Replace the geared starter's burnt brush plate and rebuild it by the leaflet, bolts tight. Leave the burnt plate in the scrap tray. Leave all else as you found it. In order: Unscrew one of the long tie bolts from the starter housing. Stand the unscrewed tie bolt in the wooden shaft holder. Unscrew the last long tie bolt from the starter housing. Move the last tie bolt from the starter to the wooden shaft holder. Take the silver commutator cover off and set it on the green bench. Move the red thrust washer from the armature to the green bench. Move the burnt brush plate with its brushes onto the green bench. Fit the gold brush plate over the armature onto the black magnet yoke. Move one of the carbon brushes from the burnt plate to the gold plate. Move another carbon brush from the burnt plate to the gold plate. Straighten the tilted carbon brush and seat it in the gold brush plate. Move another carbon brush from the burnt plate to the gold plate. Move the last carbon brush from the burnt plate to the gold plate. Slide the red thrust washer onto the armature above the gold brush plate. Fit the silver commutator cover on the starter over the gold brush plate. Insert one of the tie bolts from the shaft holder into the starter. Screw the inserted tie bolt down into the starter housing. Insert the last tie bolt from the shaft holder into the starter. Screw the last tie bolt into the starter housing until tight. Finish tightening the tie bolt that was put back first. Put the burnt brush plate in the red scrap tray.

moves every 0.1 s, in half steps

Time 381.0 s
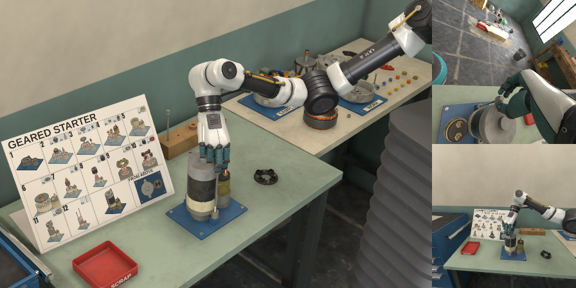C534 R510724561500600500524500403016t515532624i523562626m506562625r490541565l478539560e576692602

hold
R499498498t500503500i500495499m500497500
R500498500500502500500t500505500i500493499m500495500
R503498501500504500500i500494500
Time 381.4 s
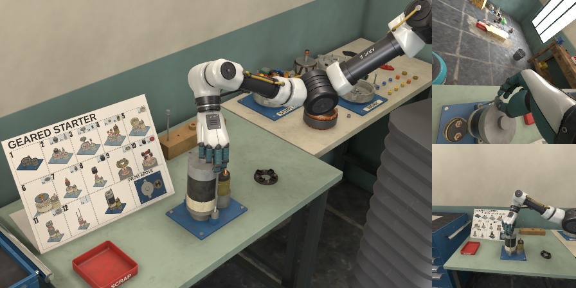C534 R509725561500600500523500403009t515535624i524558626m506559625r490541565l478539560e575692602

R503496501500506500500t500504500i500501500m500495500
R503496501501512502500i500501500m500495500
R503496501501520502500t500499500m500495500
R503498501500530500500m500495500
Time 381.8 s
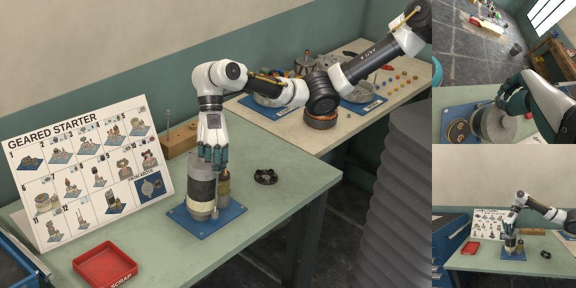C534 R509725561500600500512501401006t515536625i524559626m506554626r490541565l478539560e577693604

R503498501500540500500t501506499i499496499m500498499
R506498501500564500500t501511497i499493498m500497497r500500497l501501498
R506496501500590500500t501516495i498491497m500495496l501501497
R507496500500604500500t502515494m500494496
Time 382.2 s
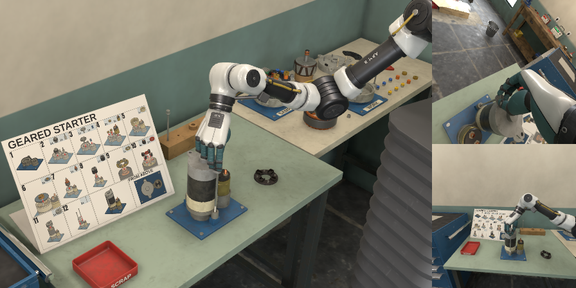C534 R509725561501600501463501407000t513540624i524558626m506551623r490541563l479540557e585700610

R508496497499606503500t504514494i498490496m500496498r500500497l501500498
R504496495501606502500t505514495i498489496l501500498
R504496495500606500500r500500497l500500498
R504494495500606500500m499496498r500501497l500500498
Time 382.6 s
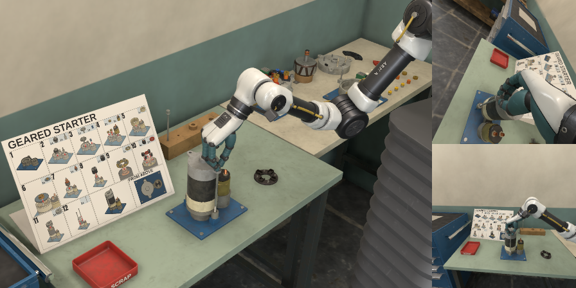C534 R510725561501600500410500456000t513540624i524558625m506550623r490541560l479540555e597709601

R504494495501606502500
R503496493503606501500r500501497l500501498
R501496494502606499500
R500494493502606499500
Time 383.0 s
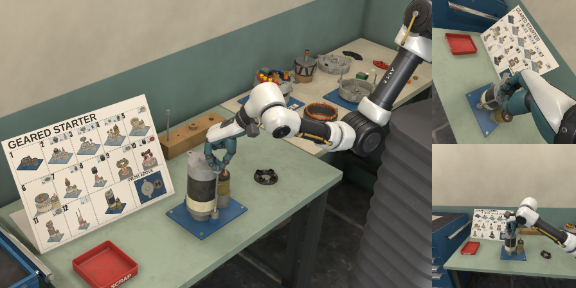C534 R510725561500600499404501529000t513540624i524557625m505549623r490542557l478541553e603710581

R498494494503606501500t506515495r500501498l500501498
R498494494503604501500
R499494496500600500500
R498494497500584500500
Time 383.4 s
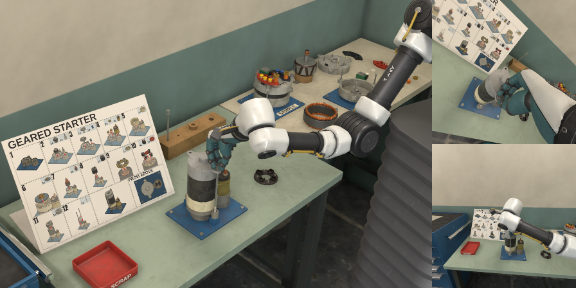C534 R510725560500600500446500584000t513539624i524557625m505549623r490542556l478542551e597702568

R498494497502564499500
R499494498502536499500t507516494r500501500
hold
hold
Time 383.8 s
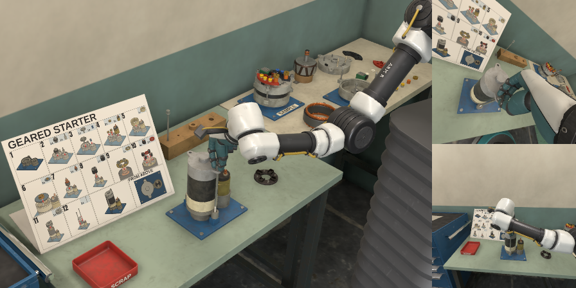C534 R510725560500600500466500594000t513539624i524557625m505549623r490543556l478542551e591697565

hold
R502496499500500500500
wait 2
R502496499t508516494i498489496
Rt505510497i498494498m500498499
R498494501499496498500t501502500i500499500m500499500
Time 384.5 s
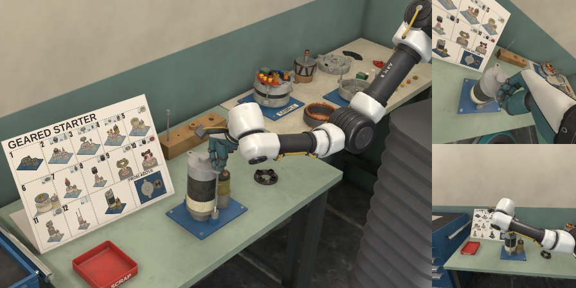C534 R510725560499600500466499594000t513539624i524558626m505549623r490543556l478542551e592697565

R497494499501492497500t500498500i500502500m500502500
R498494501502484499500t500497500i500504500m500504500
R500496500500476500500t501495500i500506500m500509501r500499501l500499501
R500496500500466500500t502495500i500503500m501512503r500499502
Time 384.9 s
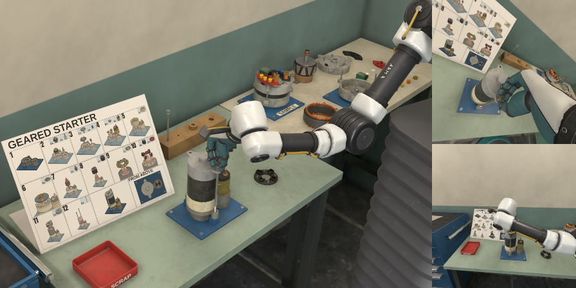C534 R510725560500600500455499589009t513534624i524562626m505554622r490543556l478541551e593698566

R500496500499450498500t502495500i500501500m501513503r500498506l501498505
R502498499499424498500t502498500m501509502r500499504l501499504
R503496501500404500500m501502501r500497505
R506496501501394502500r500498503l501499503
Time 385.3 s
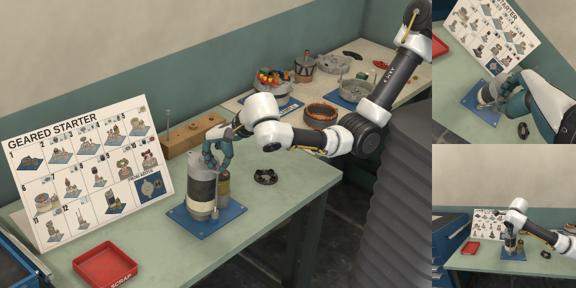C534 R509725560500600500415500552017t515531624i524562626m506563625r490540562l478540555e599705572

R506496501500390500500m500498500r500499503
R503498501500390500500r500500502l501499503
R500498500500392500500l500500502
R502498499500392500500r500501502
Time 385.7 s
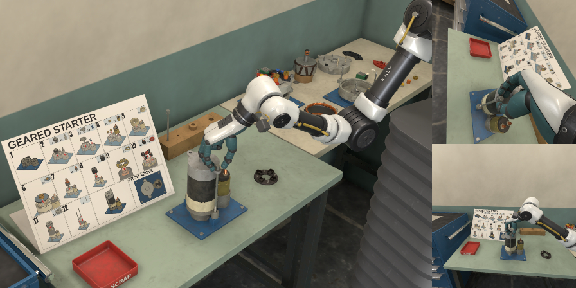C534 R510725561500600501402500478016t515531624i524562626m506562625r490539565l479539559e601710588

R502496499500392500500
R502496499499392498500
R502496499499392498500
R502496499499390498500
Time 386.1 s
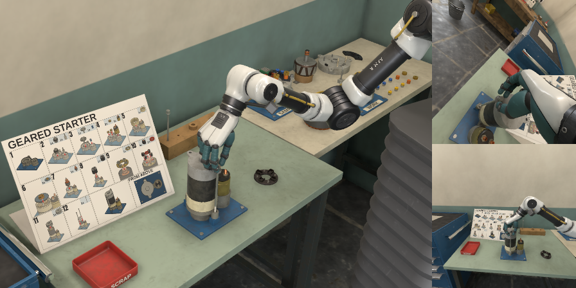C534 R510725561499600501444501417016t515531624i524562626m506562625r490540566l479539559e592706606

R502498499499390498500
R500496500499392498500
R500496500499396498500
R502494499499404498500
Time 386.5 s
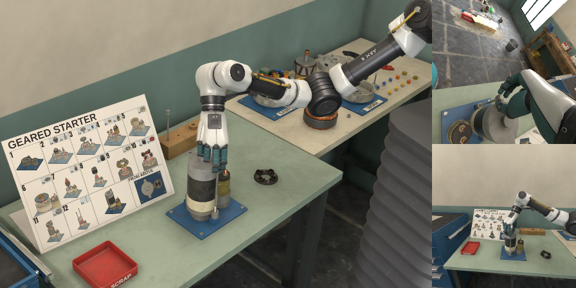C534 R509725561499600500515500401016t515531624i524562626m506562625r490540566l479539559e579695605

R503494498499424498500
R503494498500456500500
hold
hold
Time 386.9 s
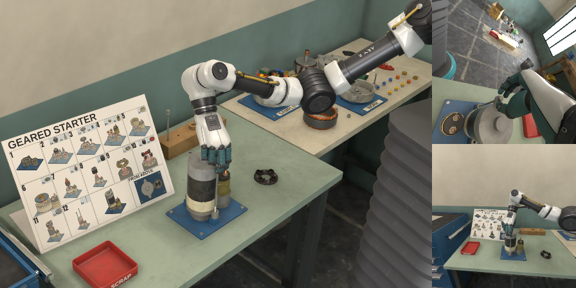C534 R509725560500600500541500409016t515531624i524562626m506562625r490540566l479539559e572689598

hold
R504496502t500504500i500496500m500497500
R502498503502502499500t500505500i500494500m500495500
R502498503501504497500i500494500m500495500
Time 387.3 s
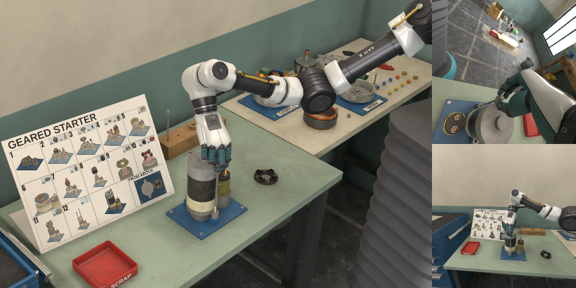C534 R509725561500600501540500408009t515535624i524558626m506559625r490540566l479539559e572689598

R503496501500506500500t500505500i500494500m500495500
R503496501500512500500t500504500i499499500m500500499
R504496502500520500500t500501499i499497499m500499499
R504496502500528500500t500507497i498494498m500496498r500500499
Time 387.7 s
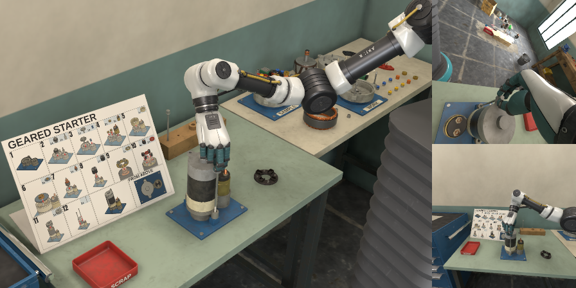C534 R509725561501600500530500405006t515537624i524557626m506558625r490540566l479539559e574690600

R504496502501540502500t501512495i498491496m500492497r500500497l500501498
R504498502501568502500t502516494i498489496m499490496l501500497
R504498502501596502500r500500497l501501497
R506496501500610500500t502513495r500500497l501501498
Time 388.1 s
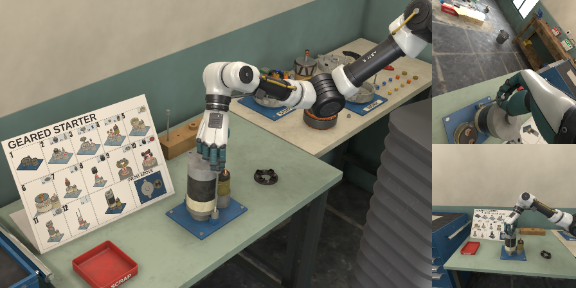C534 R510725561501600501479501402000t514540623i525555626m506556625r491540563l479539556e582698609

R504496499498612501500l500500498
R503496498500614500500t503512496i497490496m500492496r500500497l500500498
R503496498501614502500l500500498
R503494498501614502500r499500497l500501498
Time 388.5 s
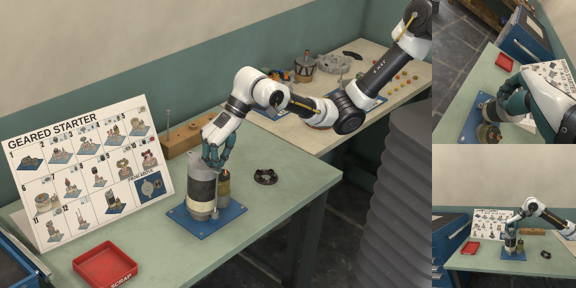C534 R510725561501600500416500446000t514540623i525555625m506555625r491540560l479540554e596708604

R503494498503612501500
R502494499503612501500
R502494499503614501500t504513495i497490496r500501498l500501498
R502494499503612501500
